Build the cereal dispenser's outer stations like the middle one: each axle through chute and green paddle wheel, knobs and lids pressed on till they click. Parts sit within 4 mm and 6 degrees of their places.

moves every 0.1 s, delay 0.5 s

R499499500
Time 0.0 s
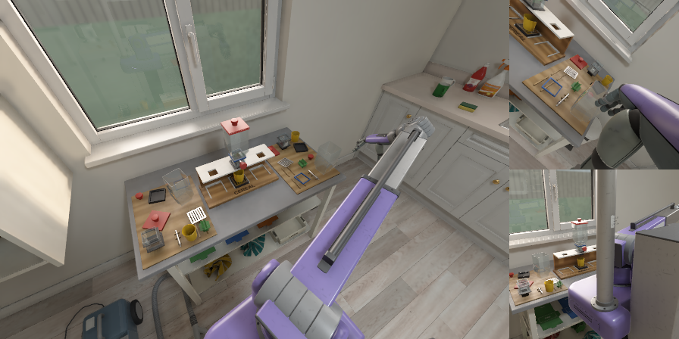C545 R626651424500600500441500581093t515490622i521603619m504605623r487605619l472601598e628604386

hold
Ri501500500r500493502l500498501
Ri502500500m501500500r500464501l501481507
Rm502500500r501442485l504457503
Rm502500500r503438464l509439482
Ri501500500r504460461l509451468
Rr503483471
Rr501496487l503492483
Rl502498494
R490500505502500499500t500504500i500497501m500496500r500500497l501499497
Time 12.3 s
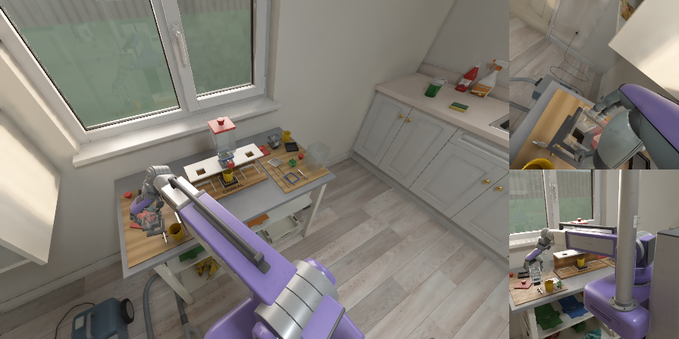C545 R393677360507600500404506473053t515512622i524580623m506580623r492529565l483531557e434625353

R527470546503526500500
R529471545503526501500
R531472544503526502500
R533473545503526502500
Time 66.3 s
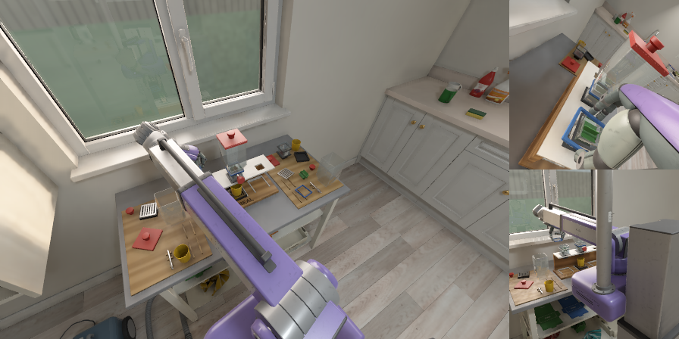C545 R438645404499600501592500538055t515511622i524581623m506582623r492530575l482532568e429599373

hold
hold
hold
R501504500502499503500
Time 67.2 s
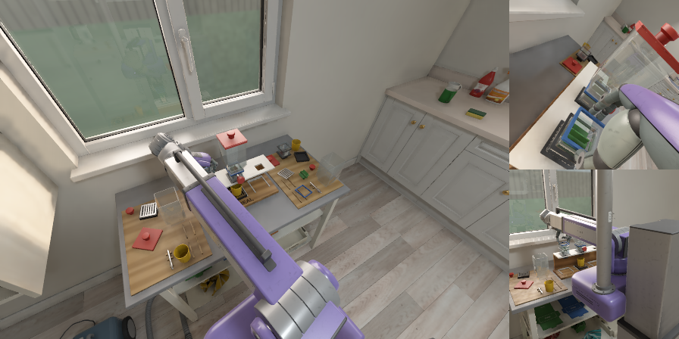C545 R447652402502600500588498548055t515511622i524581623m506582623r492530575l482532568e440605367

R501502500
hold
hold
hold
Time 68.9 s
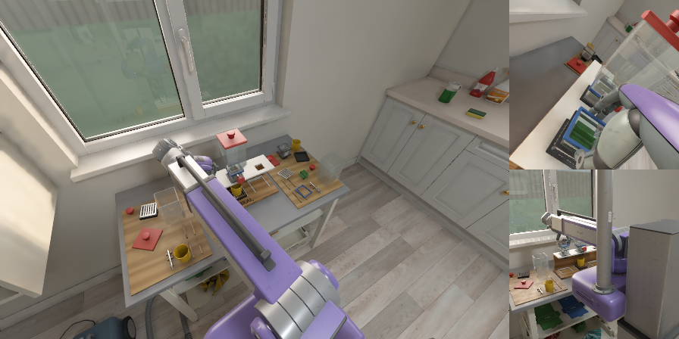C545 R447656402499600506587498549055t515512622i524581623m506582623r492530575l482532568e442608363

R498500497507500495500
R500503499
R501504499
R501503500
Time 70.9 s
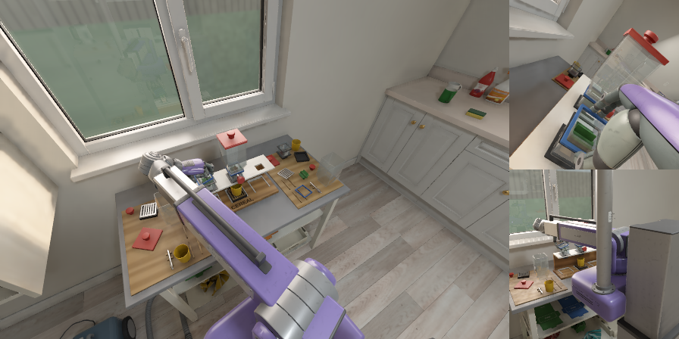C545 R445656401520597517585474547061t515509623i524584623m506585623r492530575l482532568e431615359

hold
Rt500510499i499494501m500498500r500501502l500500503
Rt501518498i499491501m500495499r500500499l501500500
Rt501523496i499488500m500491498r500499496l501499496
Rt501521497l502499496
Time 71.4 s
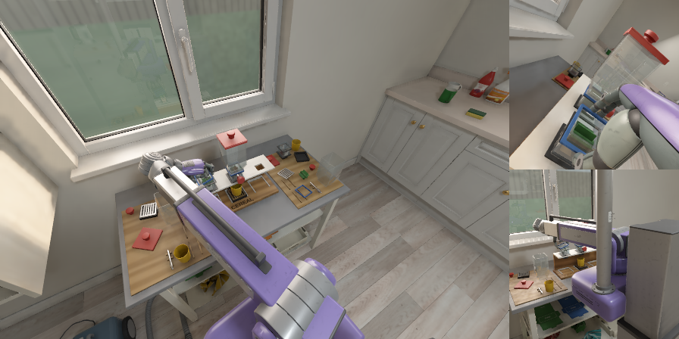C545 R445657401520597517585474547065t515506623i524586622m506586623r492530575l482532568e431616359

Ri499487500r500499496l502499496
Rr500499496l501500496
R502499500r500499496l501500496
R504499501499500501500
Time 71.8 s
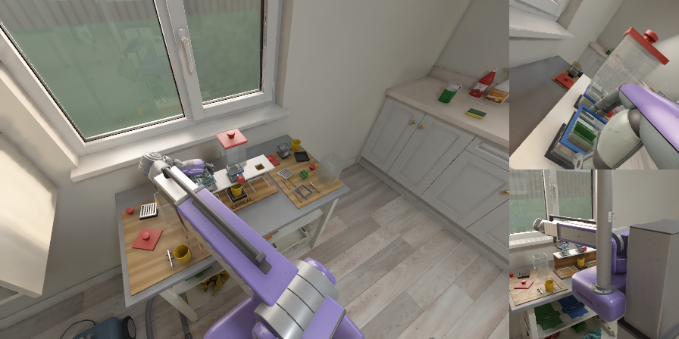C545 R445657401520597517585474547064t515507622i524586623m506587623r492531576l482532568e431616359

R506499502499500503500r500499496l501500497
R507499502499500505500
R507500502499500505500r500499496l500500498
R506500502499500504500
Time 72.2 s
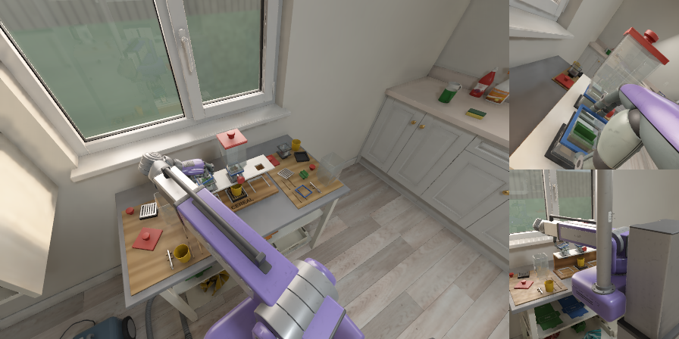C545 R445657401520597517585474547063t515508622i524586623m507586623r492529571l483531562e431616359

hold
R504500501499500502500t502520498i499488500m499491499r499501498l500501499
R503500501499500502500
R504500501498500504500
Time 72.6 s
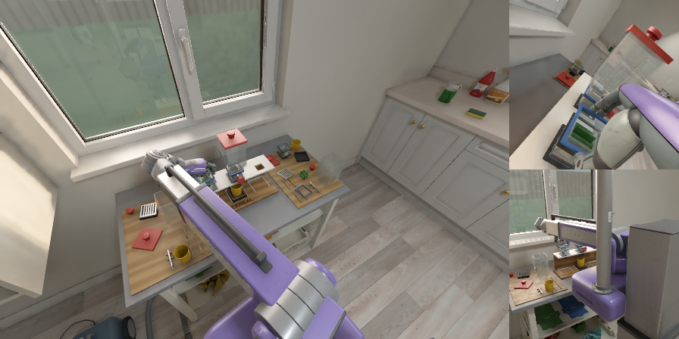C545 R446657401516597516586478547063t515508622i524586623m507586623r492528567l484531559e434615360

R503501501497500506500r500501498l501500500
R503501501496500507500
R503501501496500507500
R503501501496500507500
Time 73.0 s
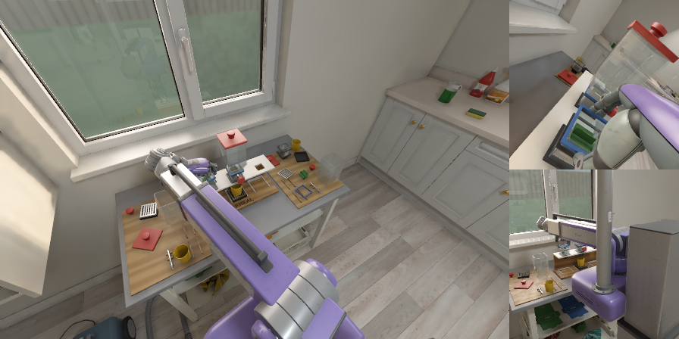C545 R447657402513598514586482547064t515508622i524586623m506586623r492528565l483531557e436614360

R503502501496500506500
R502502500497500504500
R501502500
R500503499
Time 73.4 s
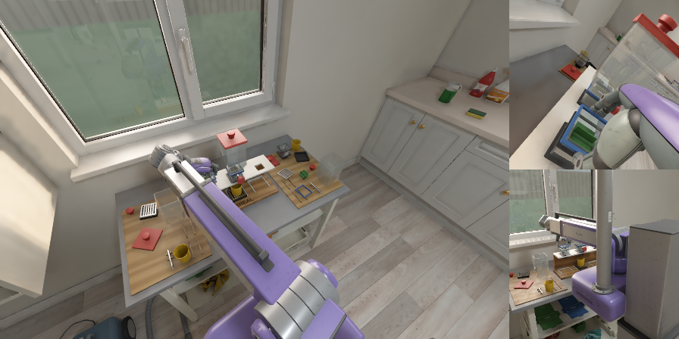C545 R448657402504599510588492548064t516507622i524585623m506586623r492529564l483531556e440611363

R500503499
Rt500521497
hold
hold
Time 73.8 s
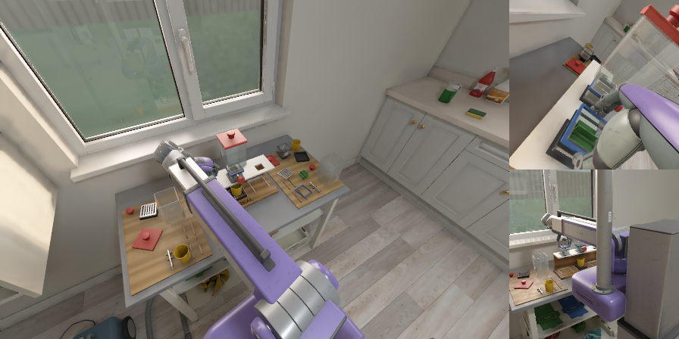C545 R448658402498600506588499548064t516507622i524585623m506586623r492529564l483531556e443610364

R501502500
R501504500498500499500
R501506500497499499500
R501508501497499499500
R501508501497499498500
R501508501497500498500
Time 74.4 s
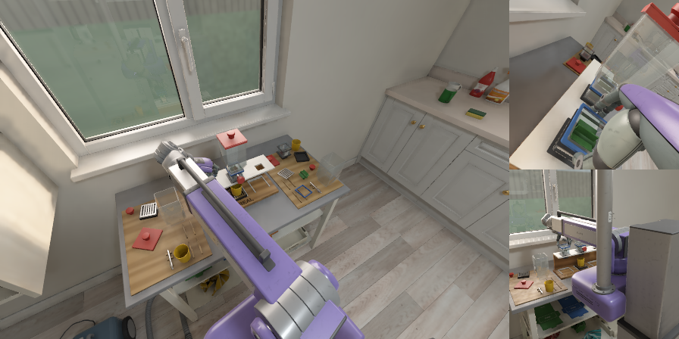C545 R447658402498600506588499548063t516507622i524585623m506586623r492529564l483531556e442610364

R501508500497500498500
R501508500497500498500
R501507500497499499500
hold
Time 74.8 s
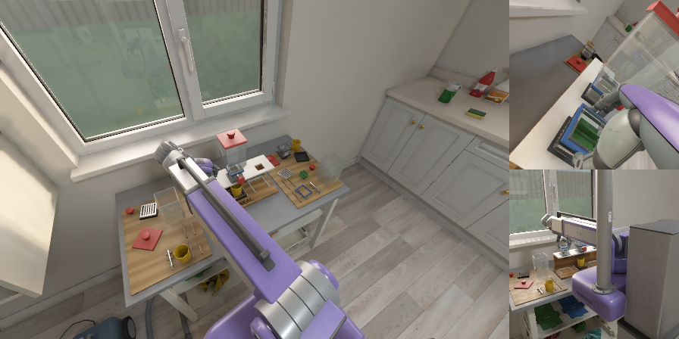C545 R447660402499600503587499549063t516508622i524586623m506586623r492529564l483531556e442611365

hold
R501500500500500500500
hold
Rt499520498
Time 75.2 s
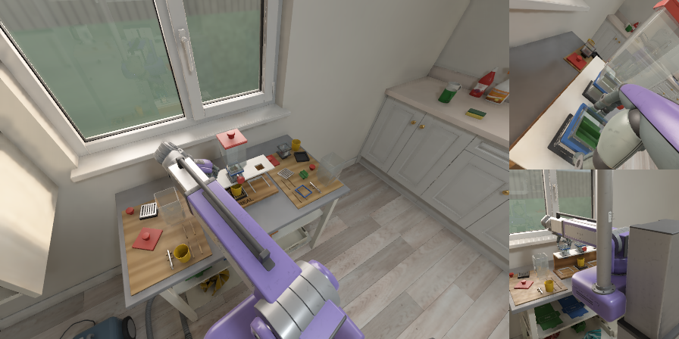C545 R447662402502600499587499549063t516508622i524586623m506586623r492529564l483531556e441613367

R501501500
R501499500
hold
hold
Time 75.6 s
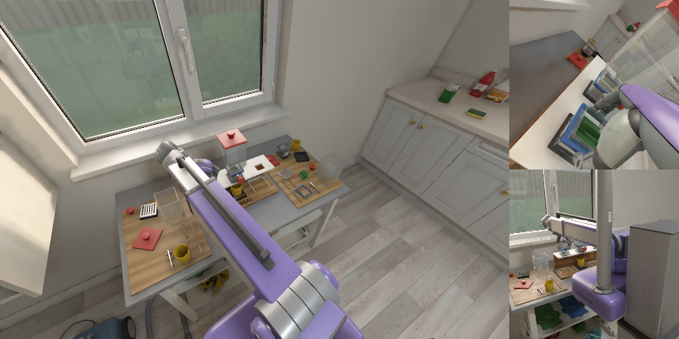C545 R447661402501600498587500549063t516508622i524586623m506586623r492529564l483531556e441612367

hold
R501500500t500519498i499489500m500492500
R501503500t500509500i500495501m500496500
R502505500t500499500i500501500m500500499r500500499
R502505500m500501500r500500499
R501504500m500501500r499500500
Rt500499500i500501500m500501500r499500500
Ri500501500m500502500r500501500
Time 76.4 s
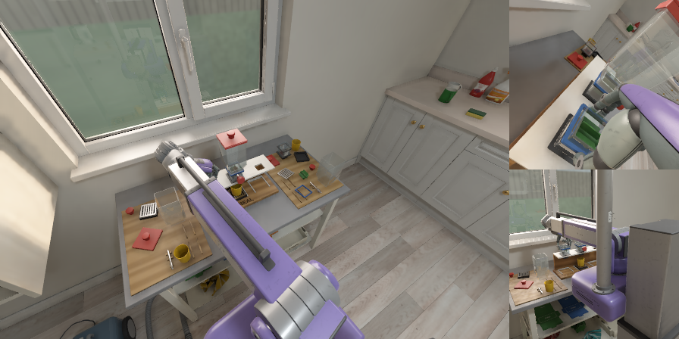C545 R447661402501600498587500549064t515508622i524586623m506586623r492529564l483531556e441612367

Rt500495500i500506500m500505500r500500501l500500502
R501498500500500499500m500505500r500501505l500500506
R501490500t500497499r499501506l500499507
R501481500i500501500l500500506
